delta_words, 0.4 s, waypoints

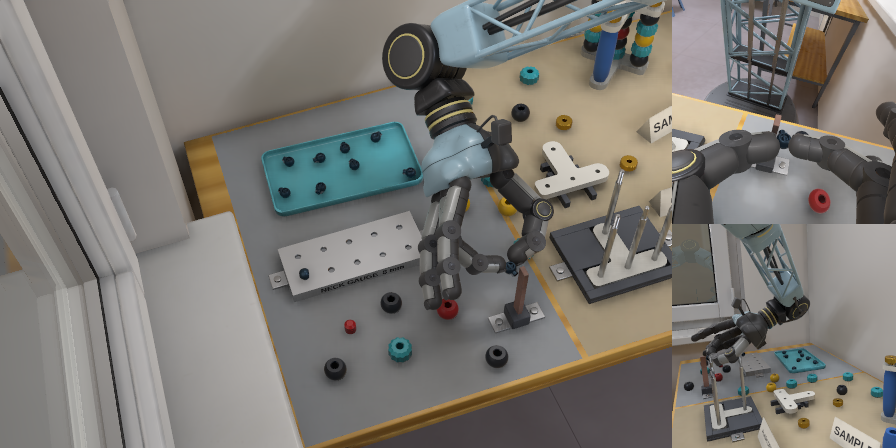R 142 837 588, 31 45 -84, -90 -15 -41, 7, tips 0 -16 158, 30 95 176, 0 14 161, -30 95 176. Base. Camera 1715, -6 78 62, 100 8 0

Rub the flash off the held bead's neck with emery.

R left 1 up 3 away 1 tipaway 0 close 7t500510493i500501500m500484491r500500500 B500500500
